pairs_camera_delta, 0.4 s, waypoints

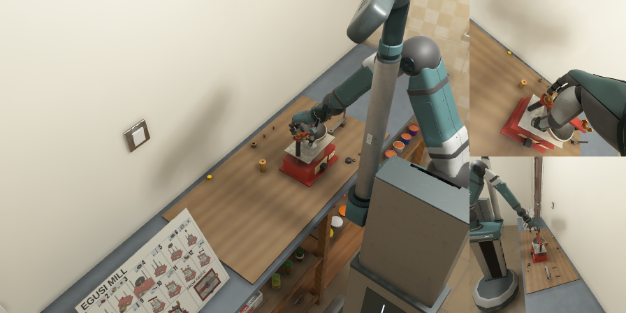R 239 -68 1636, 8 70 71, -67 -49 56, 43, tips 16 8 124, 15 88 125, 6 43 74. Base. Camera 1378, -8 -70 -71

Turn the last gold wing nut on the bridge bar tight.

position x=+2 y=-9 z=+8 rotation rx=-0.1 ry=+0.0 rz=+0.1 grip=-1 thumb thumb_x=+0 thumb_y=+0 thumb_z=+0 index index_x=-1 index_y=-1 index_z=+0 middle middle_x=+0 middle_y=+0 middle_z=+0 | base forward=+0 left=+0 turn_left=+0.0
